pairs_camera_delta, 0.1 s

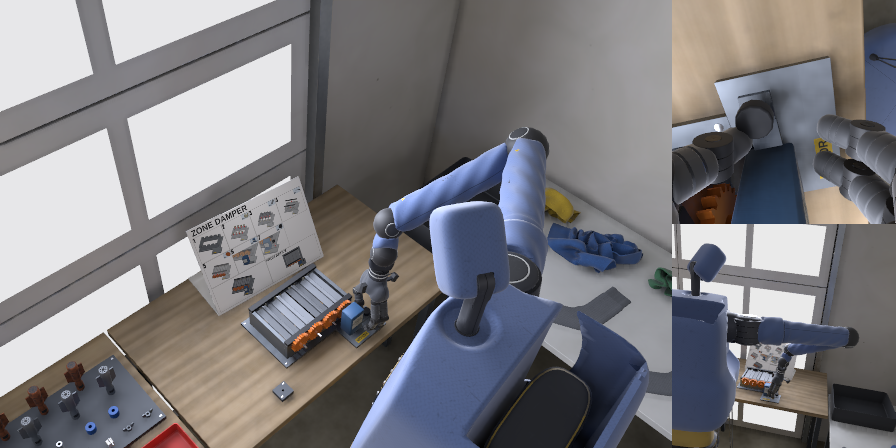R 93 287 2080, -17 77 62, 49 61 -62, 47, tips 0 -36 177, 15 34 178, -15 34 178. Base. Camera 1736, 5 -69 -72

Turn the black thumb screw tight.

position x=+17 y=-9 z=+13 rotation rx=+0.0 ry=+0.4 rz=+0.2 grip=+8 thumb thumb_x=+0 thumb_y=-7 thumb_z=+1 index index_x=+0 index_y=+0 index_z=+0 middle middle_x=+0 middle_y=+0 middle_z=+0 | base forward=+0 left=+0 turn_left=+0.0
